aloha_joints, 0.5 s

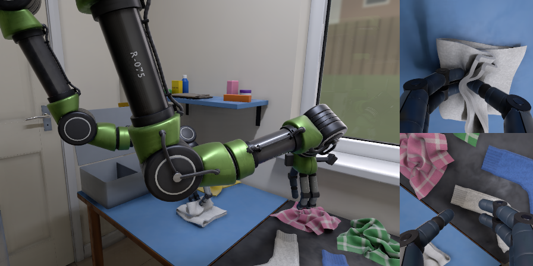R joints 30 9 97 41 -89 109, 526 -390 147, 9 0 -100, -70 -71 -7, 35, tips 0 -26 146, 12 26 147, -12 25 147. L joints -25 13 72 42 -72 102, 492 -61 32, 0 -5 -100, -9 -99 5, 4, tips 0 9 141, 12 -12 144, -12 -12 144. Torso joints 713. Base. Camera -126 -588 467, 74 64 -22, 65 -76 1
[-0.445, 0.231, 1.253, 0.736, -1.258, 1.774, 0.03, 0.000, 0.009, 0.141, 0.012, -0.012, 0.144, -0.012, -0.012, 0.144, 0.530, 0.151, 1.695, 0.719, -1.555, 1.901, 0.27, 0.000, -0.026, 0.146, 0.012, 0.026, 0.147, -0.012, 0.025, 0.147, 0.713, 0.000, 0.000, 0.000]

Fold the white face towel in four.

[-0.457, 0.241, 1.234, 0.737, -1.243, 1.778, 0.00, 0.000, -0.009, 0.131, 0.012, 0.006, 0.136, -0.012, 0.005, 0.137, 0.530, 0.151, 1.694, 0.719, -1.555, 1.901, 0.28, 0.000, -0.027, 0.146, 0.012, 0.026, 0.147, -0.012, 0.025, 0.147, 0.713, 0.000, 0.000, 0.000]
